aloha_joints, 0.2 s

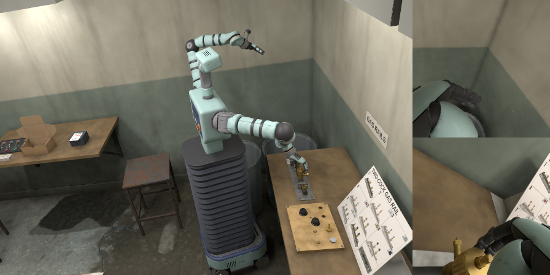R joints 78 67 -113 120 68 -93 171, 393 -330 78, 1 -1 -100, 57 -82 1, 29, tips 9 17 104, 19 59 105, 3 58 105. L joints 9 145 25 111 -82 65 -59, 427 238 597, 65 -54 -53, -41 -84 36, 81, tips 13 10 103, 18 -89 104, 3 -89 105. Torso joints 376. Base. Camera -291 -1665 1287, 12 84 -53, 96 -23 -16
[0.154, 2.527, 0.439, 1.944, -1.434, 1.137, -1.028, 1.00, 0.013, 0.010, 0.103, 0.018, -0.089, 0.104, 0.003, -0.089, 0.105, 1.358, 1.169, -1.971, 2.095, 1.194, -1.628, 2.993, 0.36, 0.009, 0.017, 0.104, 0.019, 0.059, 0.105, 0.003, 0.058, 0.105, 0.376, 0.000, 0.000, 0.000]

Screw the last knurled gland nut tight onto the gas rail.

[0.153, 2.526, 0.438, 1.943, -1.434, 1.136, -1.030, 1.00, 0.013, 0.010, 0.103, 0.018, -0.089, 0.104, 0.003, -0.089, 0.105, 1.178, 1.176, -1.723, 2.071, 1.287, -1.795, 3.010, 0.17, 0.026, 0.064, 0.077, 0.017, 0.025, 0.088, 0.004, 0.041, 0.097, 0.376, 0.000, 0.000, 0.000]
